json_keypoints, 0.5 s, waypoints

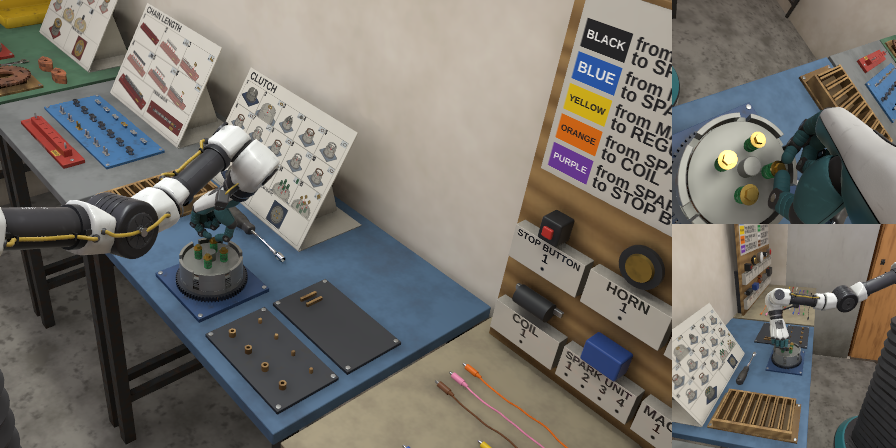R 576 -313 952, -1 -7 -100, 13 99 -7, 1, tips 18 35 106, 18 58 109, 7 43 72, -10 40 64, -21 39 58. Base. Camera -544 -845 1852, 80 20 -57, 28 -96 7
{"arm": {"points": [577.4, -304.8, 1071.5, 574.3, -323.8, 952.6, 577.0, -302.7, 951.1], "thumb": [17.8, 34.6, 106.1], "index": [18.2, 58.5, 108.5], "middle": [6.6, 43.3, 72.4], "ring": [-9.8, 40.3, 64.2], "little": [-21.1, 39.4, 57.7]}, "base": [0.0, 0.0, 0.000]}

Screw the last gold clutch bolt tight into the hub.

{"arm": {"points": [579.4, -308.4, 1071.5, 568.5, -324.2, 952.6, 580.2, -307.2, 951.1], "thumb": [18.3, 39.1, 103.0], "index": [19.7, 52.3, 104.8], "middle": [6.7, 43.3, 66.5], "ring": [-9.7, 40.2, 58.4], "little": [-20.7, 39.3, 53.2]}, "base": [-0.2, -0.3, 0.000]}
